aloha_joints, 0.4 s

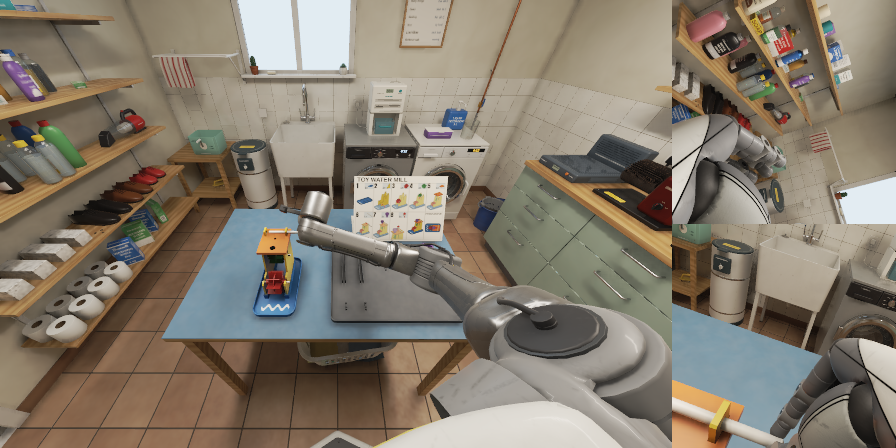R joints 39 35 -42 101 18 -81 88, 724 -182 1030, 16 28 -95, 87 -49 0, 0, tips 16 38 135, 18 60 136, 7 48 70, -11 45 62. L joints 36 135 -53 135 -55 -30 -81, 508 353 1468, 69 -71 16, -72 -64 26, 104, tips 9 10 133, 25 -112 135, 6 -113 135, -11 -113 131. Torso joints 872. Base. Head -26 41. Camera 131 -35 1579, 68 -33 -65, -43 -90 0
[0.623, 2.351, -0.926, 2.357, -0.959, -0.520, -1.410, 1.00, 0.009, 0.010, 0.133, 0.025, -0.112, 0.135, 0.006, -0.113, 0.135, -0.011, -0.113, 0.131, 0.674, 0.604, -0.732, 1.759, 0.311, -1.409, 1.534, 0.00, 0.016, 0.038, 0.135, 0.018, 0.060, 0.136, 0.007, 0.048, 0.070, -0.011, 0.045, 0.062, 0.872, 0.000, 0.000, 0.000, -0.448, 0.710]

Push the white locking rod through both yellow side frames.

[0.624, 2.351, -0.926, 2.357, -0.959, -0.520, -1.410, 1.00, 0.009, 0.010, 0.133, 0.025, -0.112, 0.135, 0.006, -0.113, 0.135, -0.011, -0.113, 0.131, 0.694, 0.573, -0.744, 1.729, 0.297, -1.411, 1.540, 0.00, 0.017, 0.047, 0.132, 0.019, 0.052, 0.133, 0.007, 0.048, 0.070, -0.011, 0.045, 0.062, 0.872, 0.000, 0.000, 0.000, -0.445, 0.711]
